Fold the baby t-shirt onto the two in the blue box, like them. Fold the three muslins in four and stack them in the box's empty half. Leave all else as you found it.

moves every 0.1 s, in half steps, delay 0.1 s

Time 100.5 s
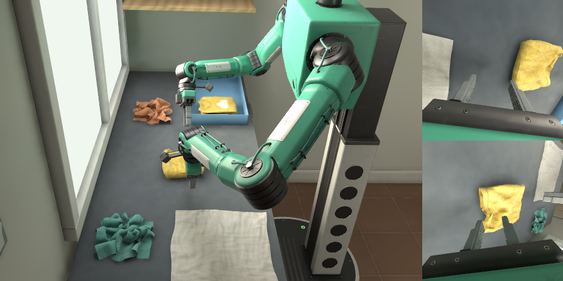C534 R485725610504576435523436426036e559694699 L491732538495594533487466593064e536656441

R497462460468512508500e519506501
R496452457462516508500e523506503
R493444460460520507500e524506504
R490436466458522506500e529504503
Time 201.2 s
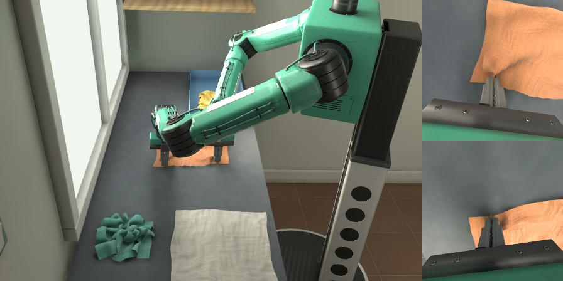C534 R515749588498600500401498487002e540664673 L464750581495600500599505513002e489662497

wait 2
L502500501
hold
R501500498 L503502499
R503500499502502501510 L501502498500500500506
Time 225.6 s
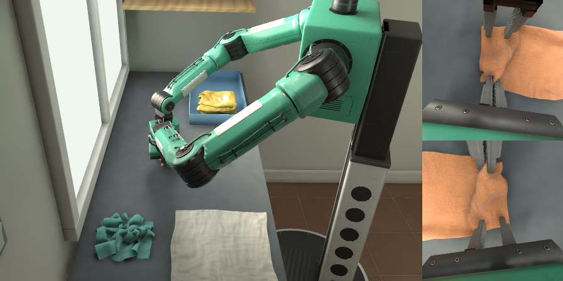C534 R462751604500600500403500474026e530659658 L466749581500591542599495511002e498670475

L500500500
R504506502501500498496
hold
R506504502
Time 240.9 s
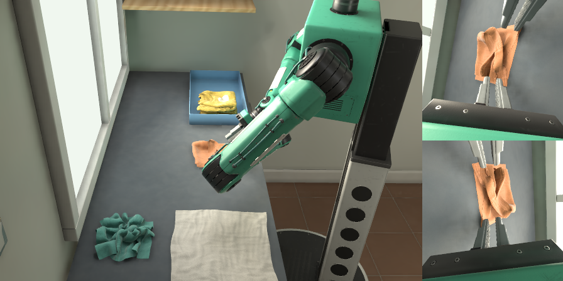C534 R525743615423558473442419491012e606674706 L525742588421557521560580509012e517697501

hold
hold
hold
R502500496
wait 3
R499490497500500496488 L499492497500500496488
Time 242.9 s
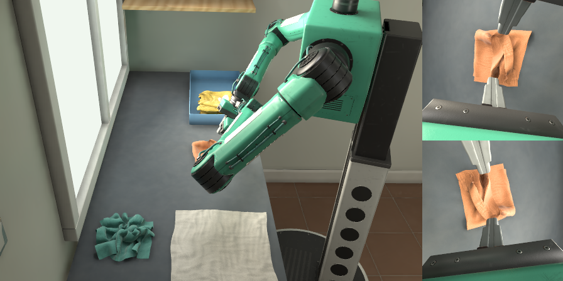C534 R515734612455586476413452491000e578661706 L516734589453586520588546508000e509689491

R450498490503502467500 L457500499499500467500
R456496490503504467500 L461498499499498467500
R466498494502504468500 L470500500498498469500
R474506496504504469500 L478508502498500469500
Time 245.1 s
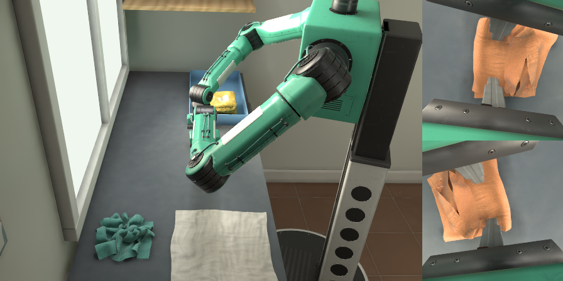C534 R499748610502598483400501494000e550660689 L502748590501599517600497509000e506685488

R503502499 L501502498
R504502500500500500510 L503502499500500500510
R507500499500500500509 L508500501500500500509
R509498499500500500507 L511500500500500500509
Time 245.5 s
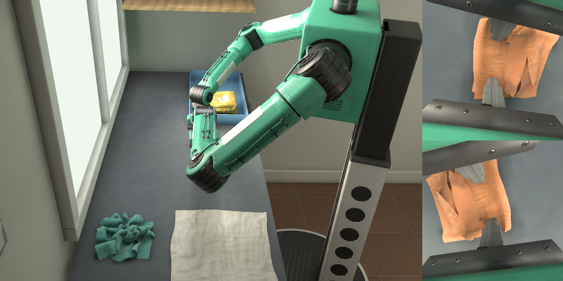C534 R499749610502598482400501494008e550660688 L502749590501599517600497509006e507686488

R509498499 L511502500
R509498499500500500507 L509502499500500500508
R511498500 L508502501
R511498500500500500507 L508502501500500500507
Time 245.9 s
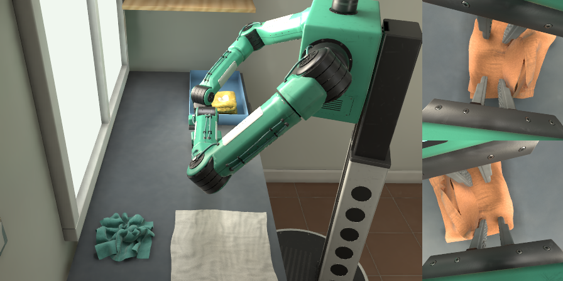C534 R500749610502598482400501494022e551660689 L504750590501599517600497509021e507686488

R511500500 L511502500
R509500499500500500507 L511502500500500500508
R509498499 L511502500
R509498499500500500507 L509502499500500500507
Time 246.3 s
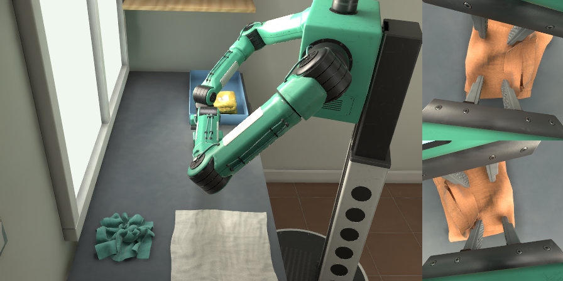C534 R502749610502598482400501494036e552660690 L505750591501599517600497509036e508687489

R511498500 L512502498
R511498500500500500507 L512502498500500500507
R511498500 L513502499
R509498499
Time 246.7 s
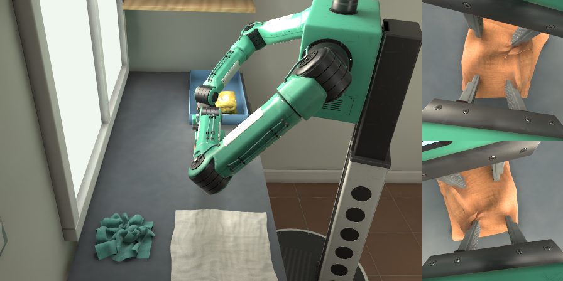C534 R504749610502598482400501494050e553660691 L507750591501599517600498509050e508687489

R504494500
R502492501 L505504498
hold
hold
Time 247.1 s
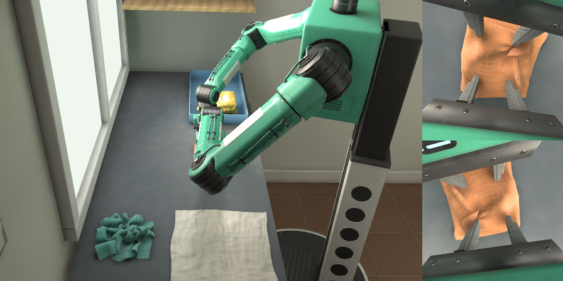C534 R505748610502598482400501494050e554660691 L508750591501599517600498509050e508688489

hold
hold
R501502498 L503502499
R501508498
R503510499
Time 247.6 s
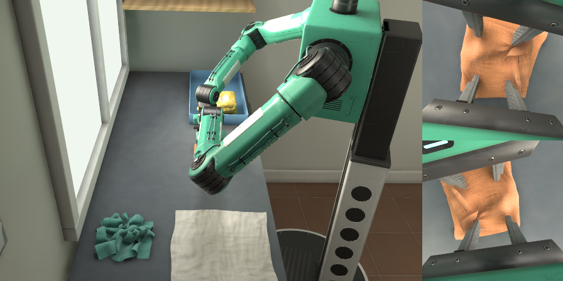C534 R505749610502598482400501494050e554660691 L508750591500599517600498509050e508688489

R503510499
R501508498
R503506499
L503504499
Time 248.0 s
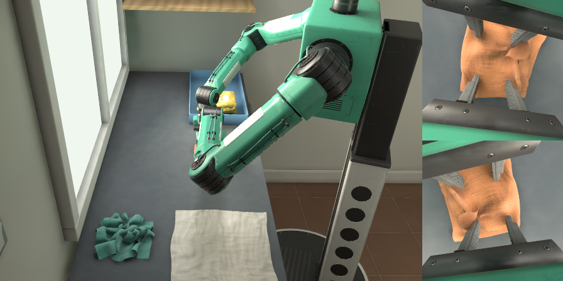C534 R505750610502598482400501494049e554661691 L508750591501599517600498509050e508688489

R503504499500500500508 L503504499501500498507
R507502499 L507504499
R509502499501500498515 L509502499501500498512
R511502500 L509502499
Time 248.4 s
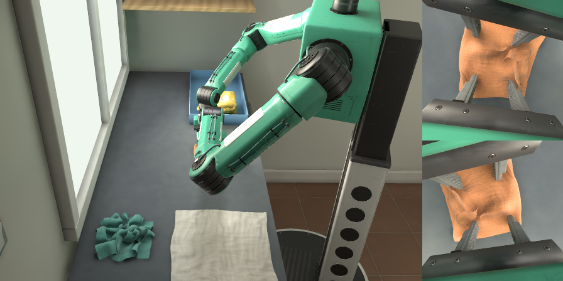C534 R505750610501598482400500494064e554661691 L509750591501598517600497509063e508688489

R511502500500500500508 L509504499500500500507
R511502500 L512502498
R511504500500500500507 L512502498499500497507
R513502499 L511502500499500497500
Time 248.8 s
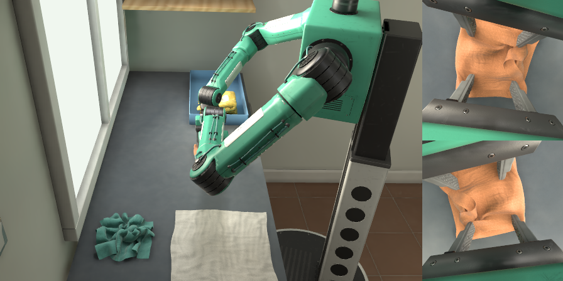C534 R507750610501598482400500494078e555661692 L510750591501599517600498509076e509688489

R512502498501500498508 L509502499500500500507
R512502498 L512502498
R511502500501500498507 L509502499501500498506
R513502501 L509502499
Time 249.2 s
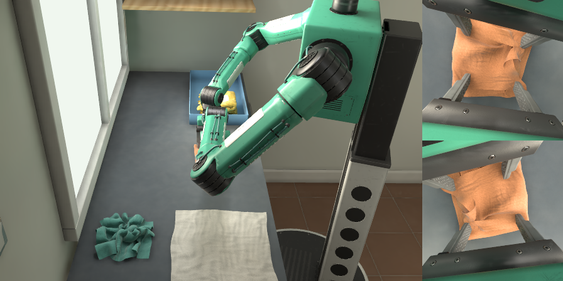C534 R509750610501598483400500494093e555661692 L512750591501599517600498509090e509689489

R511502500499500497507 L509502499501500498507
R512502498 L511502500
R512502498501500498507 L511504500498500499507
R513502499 L512502498
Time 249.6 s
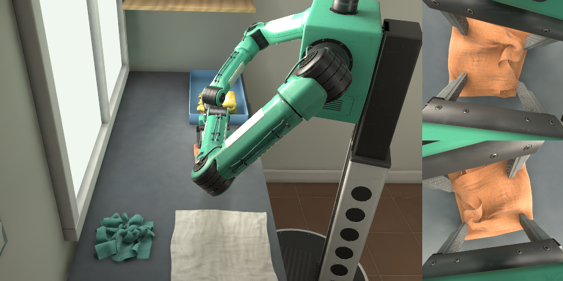C534 R510750610501598482400500494107e556661693 L513750591501598517600498509104e510689489

R511502500 L509502499501500498497
L509502499
hold
R504504500
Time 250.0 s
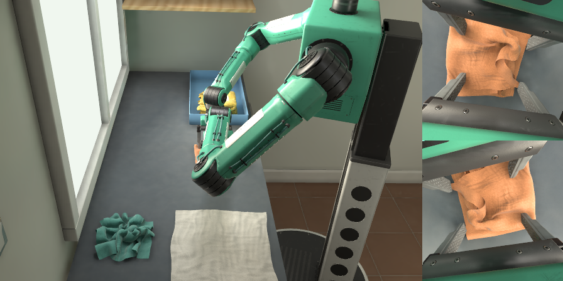C534 R512750611501599483400500494108e557661693 L514750591500599517600498509102e510690490

hold
hold
R504502500499500497500 L503502499501500498503
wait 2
L503502499499500497497
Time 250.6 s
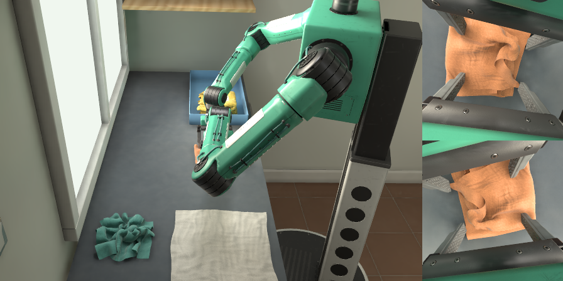C534 R512750611501598482400500494108e557661694 L515750591500598517600498509105e510690489

hold
hold
R504486500 L503486497500500500500
R504468500 L504468495
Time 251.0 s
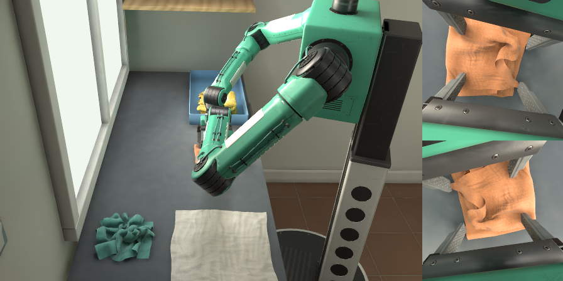C534 R512750611501598482400500494108e557661694 L514750591501599517600498509102e510690490

R502452501501502498500 L502454494502500501500
R503446503502502501460 L502450490502500501460
R505448504502500505460 L500450478500500500460
R508452508502500510460 L500454470500500500460
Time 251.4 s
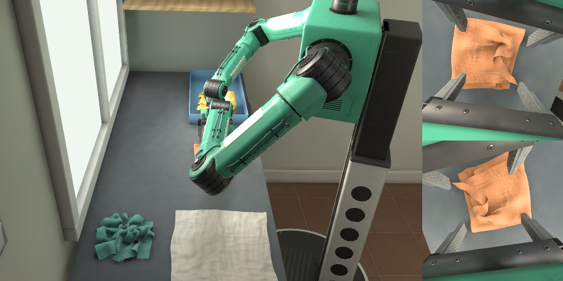C534 R512742611501599483400500495098e558658696 L515741590500598518600498509102e508688488

R512458512502502516464 L500458459500500500460
R515464517502502520500 L499464450500500500479
R515470515502502522500 L501472451
R512478512502502520500 L501480457
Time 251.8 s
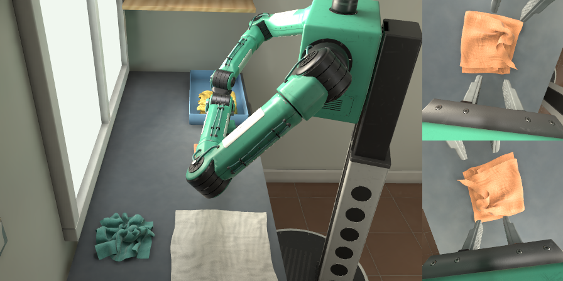C534 R514732614490598484401489495040e563653702 L515732582500598518600498509041e507684480

R508490506 L500490474
R504498502501500503500
hold
hold
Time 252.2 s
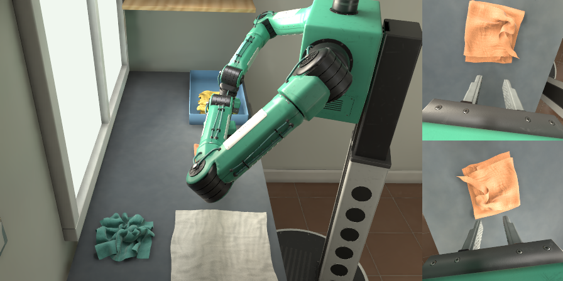C534 R516730616481597486402480496040e567653704 L515730576500598518600498509041e507682474

hold
hold
R502498496502496501500 L498494484497500501494
R500498496504492502500 L493490471
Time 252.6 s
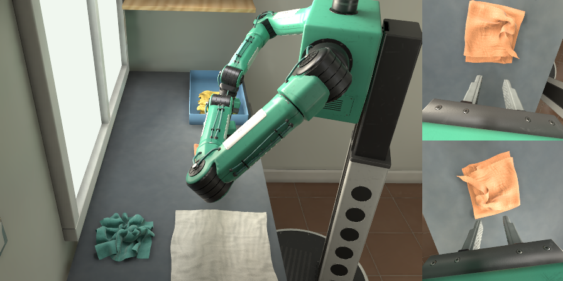C534 R516730616481597486402480496040e567653704 L514730576500598517600498509041e507682474

R498498495504488500500 L489486463496500500500
R498500495504486500500 L489486459496500500500
R496500494504484500500e480490492 L489486454496500500500
R497498492506482500480 L488486452494500500500
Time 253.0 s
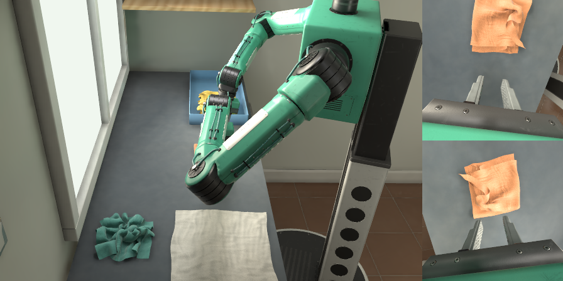C534 R515730615482598487403480486040e564652703 L512727567500599514600499509035e507678468

R496498488507482499500 L487484449494500500500
R495498485507480499480 L486484446494502500500
R496498483507478499500 L484484446494502500500
R494498482507476499490 L484484446495500502500
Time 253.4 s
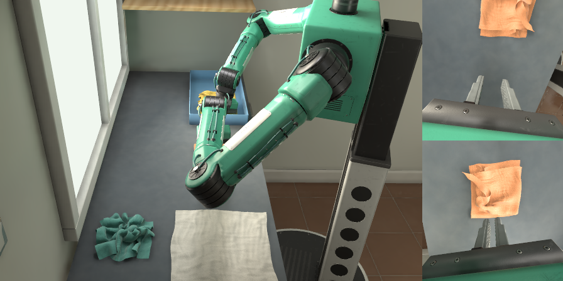C534 R514730612485598490406482471010e559650701 L508724556500600510600499508035e507673459

R492500477508474497500 L484484444495500502500e505464457
R492504473509472495500 L483486443494502500500
R492510466507468494500 L484488446
R490512461508468492500 L484488446496500500500
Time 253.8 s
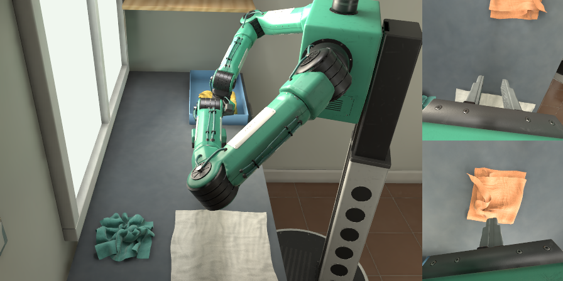C534 R512731607489599493414487451000e552649695 L504721544500600506600500507035e509666450

R491514459508468492500 L485488448496500500500
R492518462507470494500 L484488450496502500500
R495522470507472494500 L487490453
R497522477504476495500 L488490456496502500500
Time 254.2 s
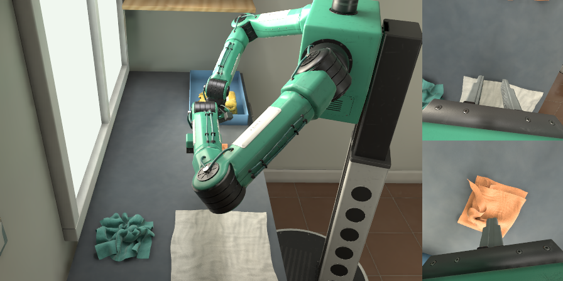C534 R510735599496600497427495432000e542650685 L501719533500600503600500506035e513659440

R500522485503482497500 L488492460
R503524493502486496500e488504482 L488492462
R503526499501488498500 L489494465498502499500
R501528498503488499500 L491494470
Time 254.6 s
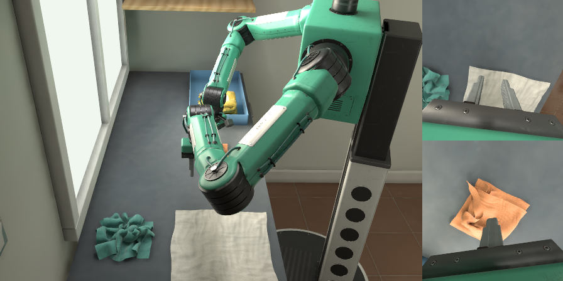C534 R509740596499600499437499423000e538652679 L498717524500600501600500506035e516654434

R503530499503492499500 L491494475497502501500
R503528499500494500500 L493496475
R502526501500494500500 L493496480
R504522502 L496498483
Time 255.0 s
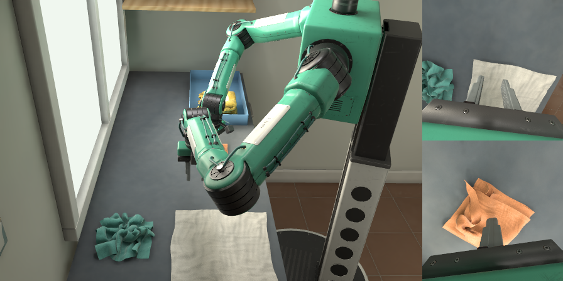C534 R509747595500600500442500419000e537654676 L495717518500600500600500504035e519650429

R502512501 L498498490
hold
hold
L504498502
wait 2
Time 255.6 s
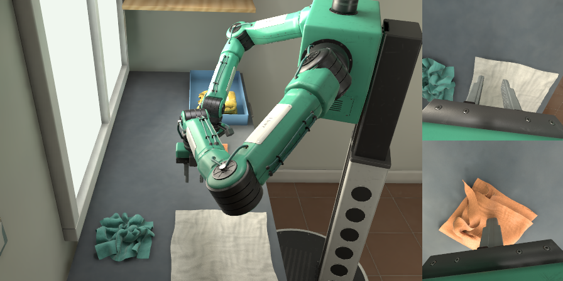C534 R509749595500600500443500418000e537656675 L495717516500600500600500504035e520648428

R503498503
L503498503
hold
hold
hold
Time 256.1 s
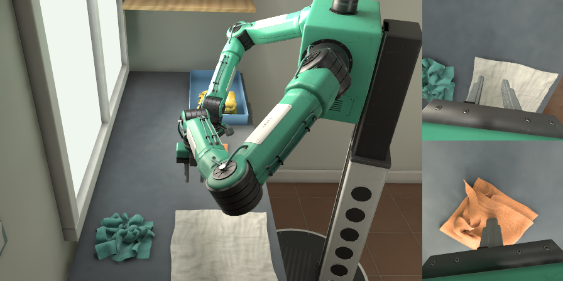C534 R509749595500600500442500418000e537656676 L495717516500600500600500504035e520648428

R502500501
R504504502
R504508502
R502508501
R502508501
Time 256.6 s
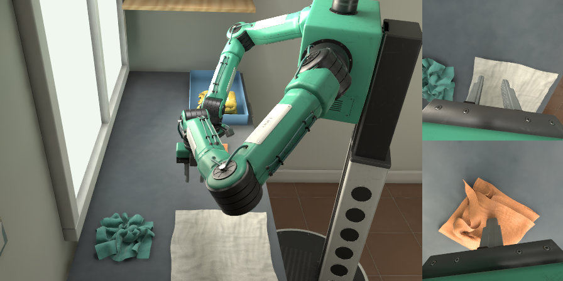C534 R509751596500600500442500418000e537656675 L495717516500600500600500504035e520648428

R502506501
R503506503500498500510
R506504507500498500509
R507504509500500500507
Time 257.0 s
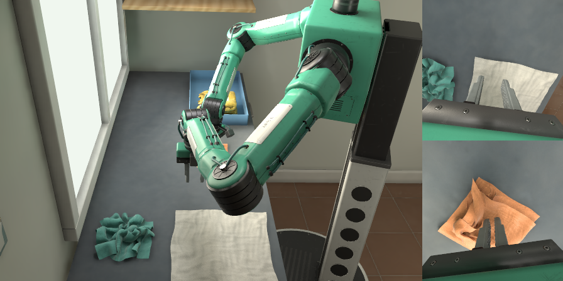C534 R509751596500600500443501418009e538657675 L495717516499600500600501504035e520648428

R509504510
R509504510500500500509
R509504510
R510504508500500500509
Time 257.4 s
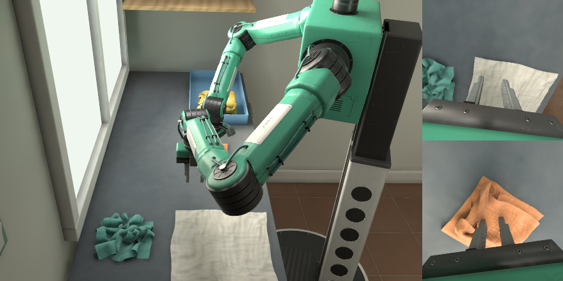C534 R510751597500600500443500418023e539656677 L495717516500600500600500504035e520649428

R511502511
R509502510500500500508
R509502510
R509502510500500500508
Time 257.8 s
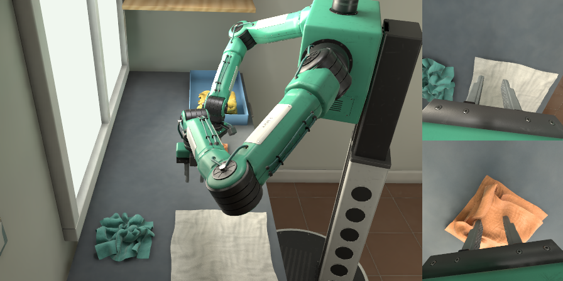C534 R511751599500600500443500418040e540656679 L495717516500600500600500504035e520649428

R509502510
R509502510501502498509
R509502510
R508500508502500501500
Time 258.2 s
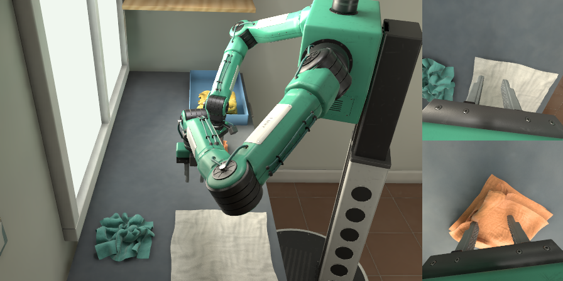C534 R513751601500600500443500418056e541656680 L495717516500600500600500504035e520649428

R506498507
hold
hold
hold
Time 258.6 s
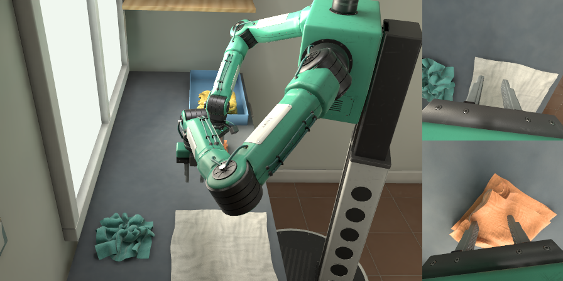C534 R513751601500600501443500418056e541656681 L495717516500600500600500504035e520649428

hold
hold
hold
hold
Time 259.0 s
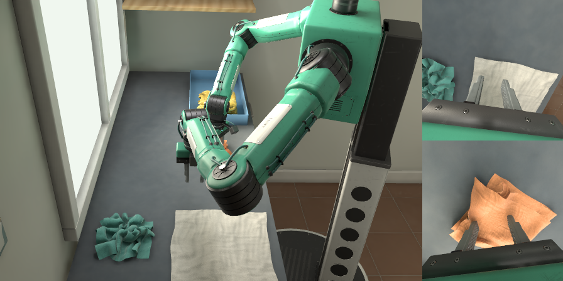C534 R513751601500600501443500418056e541656681 L495717516500600500600500504035e520648428

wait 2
R502500501
R502502501
R502504501
R504506502
R504504502
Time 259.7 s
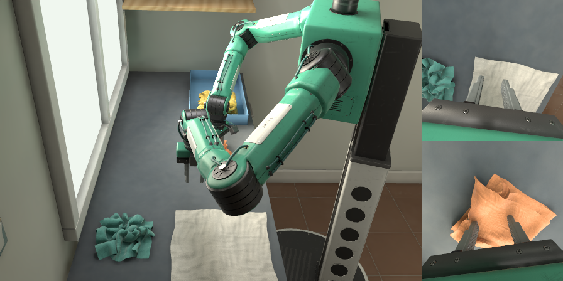C534 R513751601500600501443500418056e541656681 L495717516499600500600501504035e520648428

hold
R503504503501500498507
R506502507
R508502508500500500514
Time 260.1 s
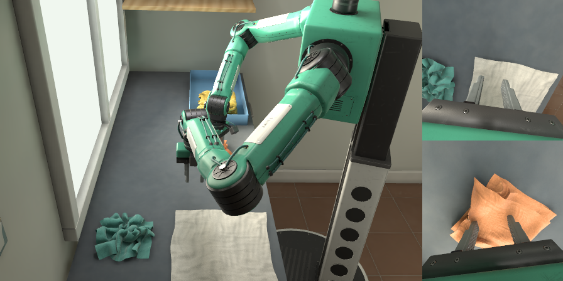C534 R513751601500600500443500418056e541656681 L495717516500600500600500504035e520649428

R508502508
R509502510500500500508
R509502510
R509504510500500500508
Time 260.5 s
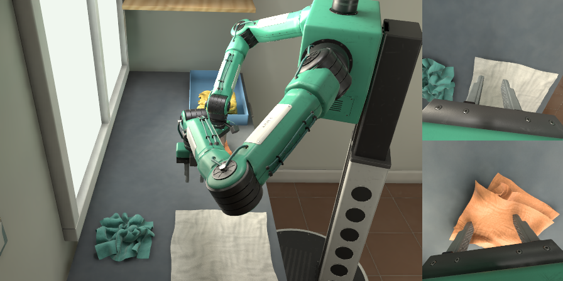C534 R514751603500600500443500418077e542656682 L495717516500600500600500504035e520649428

R509502510
R509502510500500500508
R509504510
R509502510500500500508
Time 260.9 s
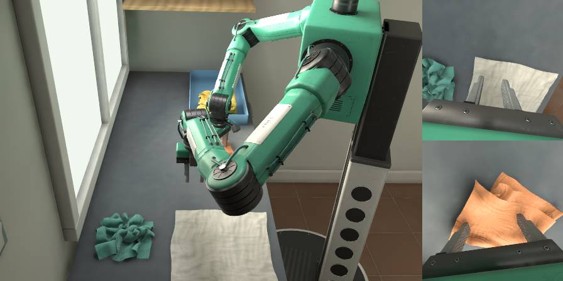C534 R515751604500600500443500418092e543655684 L495717516500600500600500504035e520649428

R509502510
R507502509
hold
R505502504
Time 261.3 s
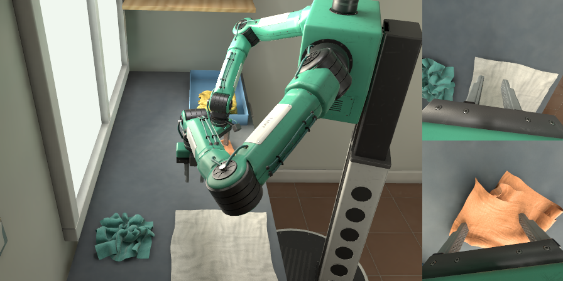C534 R516751606500600500443500418099e544655685 L495717516500600500600500504035e520649428

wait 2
R504504502
R504506502503500499500
R505508504
hold
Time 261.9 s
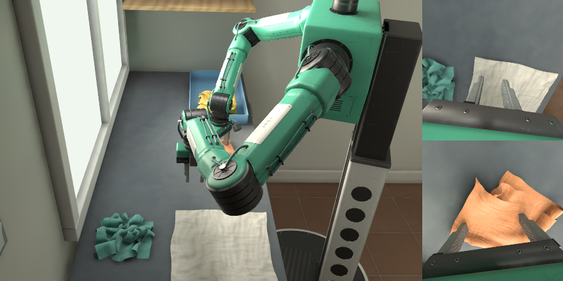C534 R516751606500600501443501418099e544655685 L495717516499600500600501504035e520648428

hold
R505506504
R504506502
R502508496
R499506491
